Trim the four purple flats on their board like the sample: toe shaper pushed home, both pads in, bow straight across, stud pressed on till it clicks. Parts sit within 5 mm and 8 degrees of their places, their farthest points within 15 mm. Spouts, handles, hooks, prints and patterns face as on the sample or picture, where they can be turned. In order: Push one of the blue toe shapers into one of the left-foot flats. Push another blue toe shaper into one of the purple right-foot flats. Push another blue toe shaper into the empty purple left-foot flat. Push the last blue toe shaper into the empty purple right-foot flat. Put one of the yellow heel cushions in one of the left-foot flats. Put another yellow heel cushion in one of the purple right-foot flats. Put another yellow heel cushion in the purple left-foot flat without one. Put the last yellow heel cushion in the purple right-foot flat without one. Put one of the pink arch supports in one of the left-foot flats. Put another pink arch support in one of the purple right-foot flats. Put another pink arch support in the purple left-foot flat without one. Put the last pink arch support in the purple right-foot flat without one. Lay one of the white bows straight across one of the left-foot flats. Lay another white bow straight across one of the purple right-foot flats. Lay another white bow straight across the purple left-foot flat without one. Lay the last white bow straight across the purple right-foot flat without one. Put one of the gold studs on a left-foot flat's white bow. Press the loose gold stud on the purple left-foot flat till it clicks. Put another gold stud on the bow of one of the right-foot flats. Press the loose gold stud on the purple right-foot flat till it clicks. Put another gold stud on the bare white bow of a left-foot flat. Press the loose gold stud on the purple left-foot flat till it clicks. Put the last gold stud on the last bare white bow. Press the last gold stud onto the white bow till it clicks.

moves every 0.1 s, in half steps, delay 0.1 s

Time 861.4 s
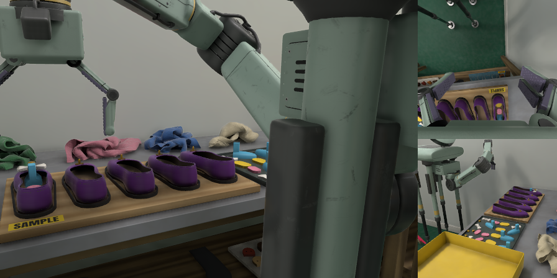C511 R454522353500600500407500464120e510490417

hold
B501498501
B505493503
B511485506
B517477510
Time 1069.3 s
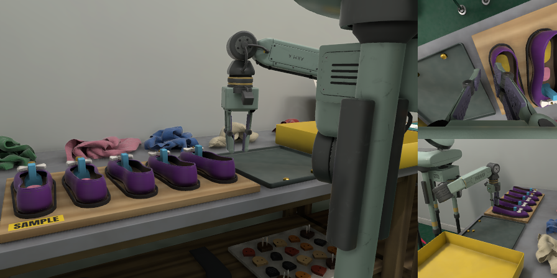C511 R526549464499600500402499483027e614508459

R615522507e600510412
R609528508e590512409
R591534509e571518423
R563538510e545512444
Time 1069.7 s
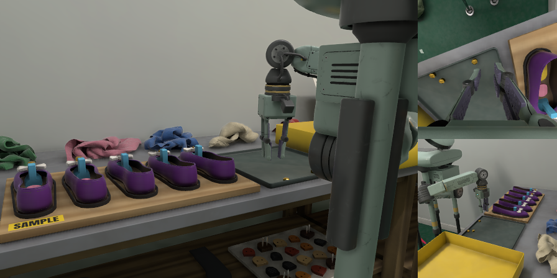C511 R547554465499600501401499484027e633512441

R535540513498500498500e524494462
R515534511e508488481
R503520508
hold
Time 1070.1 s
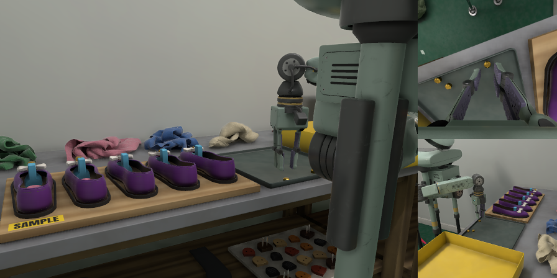C511 R552561467500600500401500484027e636511436

hold
hold
hold
R500512500
R500524500
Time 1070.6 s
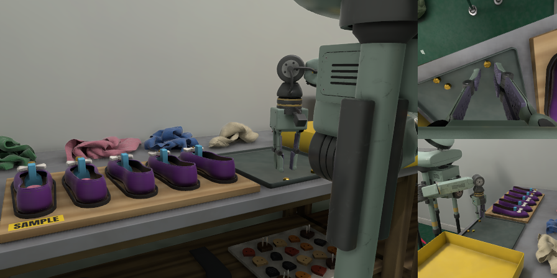C511 R552562468500600500401500484027e636511436

R498530500
R498528500
R500522500
R502514500500500500484
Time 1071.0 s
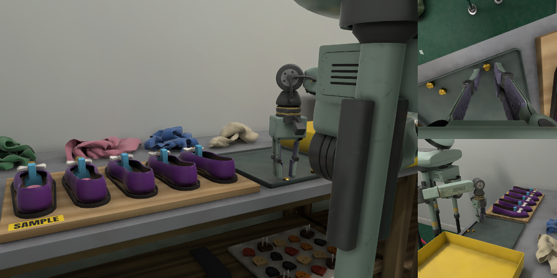C511 R552568468500600500401500484027e636514437

R500508500
R500504500
hold
hold
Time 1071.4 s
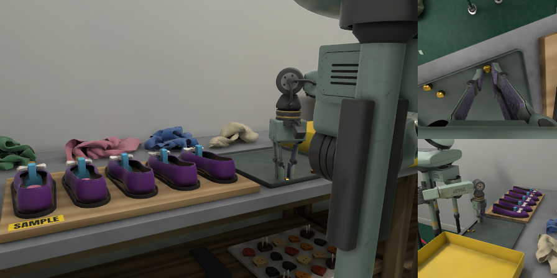C511 R552569468500600500401500484016e637515437

hold
R500500500500500500494
hold
hold
R500486500
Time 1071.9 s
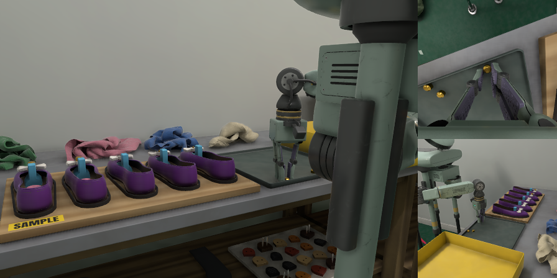C511 R552569468500600500401500484016e637515437

R496470500
R482456502
R462450502
R436450502
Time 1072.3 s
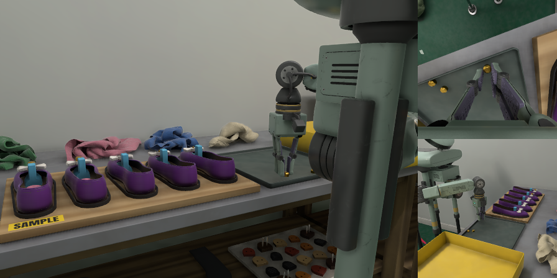C511 R550562468500600500401500484016e633510440

R414454502
R400456503
R398458506
R398464506e410484567
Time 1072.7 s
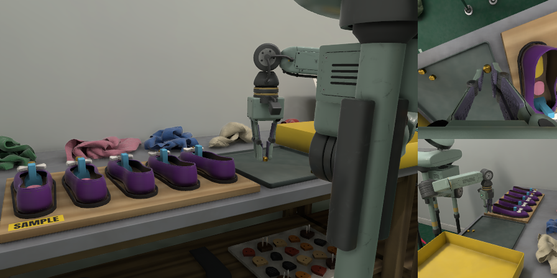C511 R532552469501600500401501484016e617501453

R396470504502498502500e404494565
R390480504e397488558
R388486505e394482546
R388490505e392508550
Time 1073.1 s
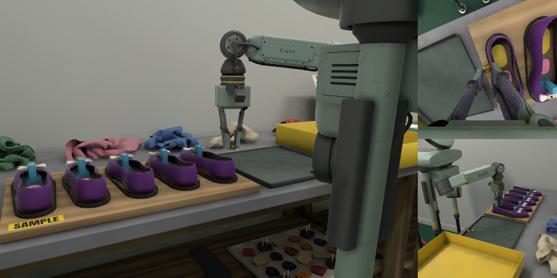C511 R510547470501600500401501483016e596498465

R388494505e390516545
R392496504500498502500e394502528
R390496504e393494516
R390494504
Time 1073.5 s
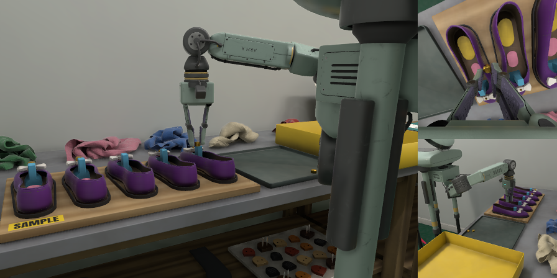C511 R487545470501600500402501482016e573499472

R390496506
R388494507
R392494506
R390494506
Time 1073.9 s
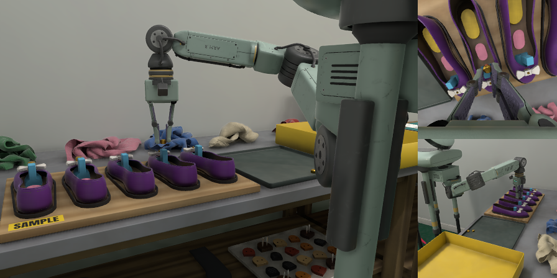C511 R464544471501600499402500482016e550499471

R398498506502498502500
R414508508
R439518512
R465528513
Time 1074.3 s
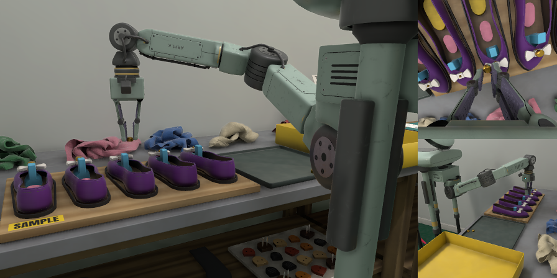C511 R444545472501600500402501481016e531501467

R485530513
R497520508
R501508506
hold
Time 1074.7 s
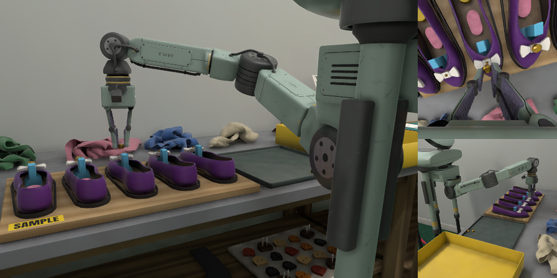C511 R441549474500600500402500481016e530503468

hold
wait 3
R501506494
R503514490
R503518490
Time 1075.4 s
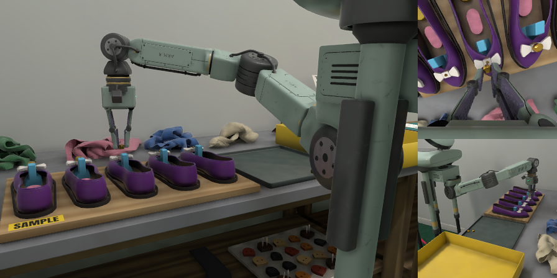C511 R441550474500600500402500481016e531504468

R501516494
R500514498
R500512500
R500508500
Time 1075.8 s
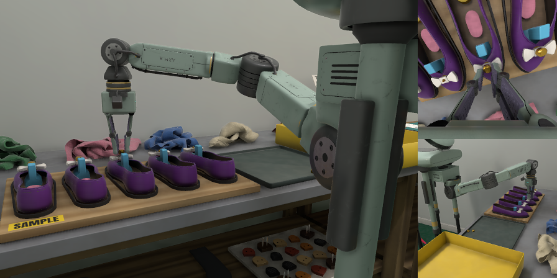C511 R442553473500600500402500481016e531505469

hold
hold
R500502500500500500510
R500502500500500500506
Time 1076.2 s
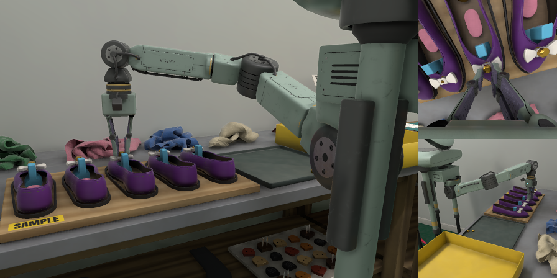C511 R442554473500600500402500481016e531505469

hold
hold
R500494500
R500486500
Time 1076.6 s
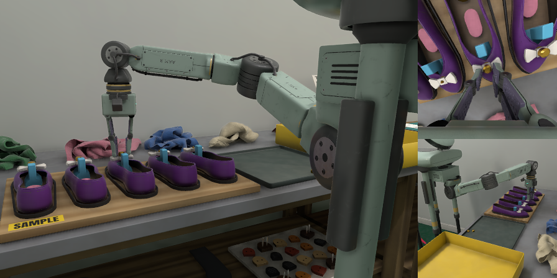C511 R442554473500600500402500481022e531505469

R500484496500500500478
R501488488
R501494488
R501500494
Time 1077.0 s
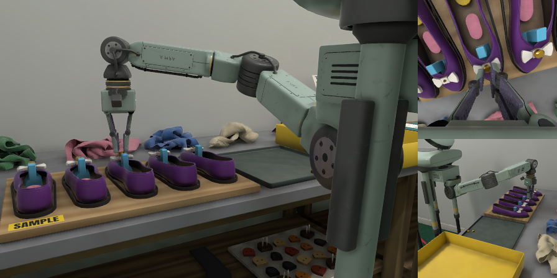C511 R442551471500600500402500481003e531504468

hold
R500506500
R500508500
R500512500
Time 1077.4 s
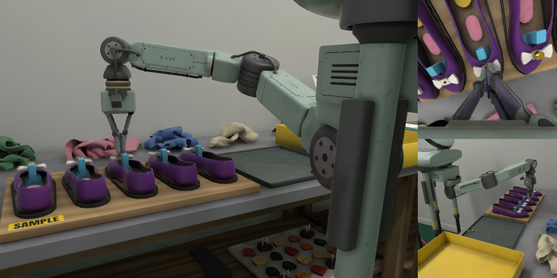C511 R442552471500600501402500481000e531504469

R500516500
R500522500
R500528500
R500532502
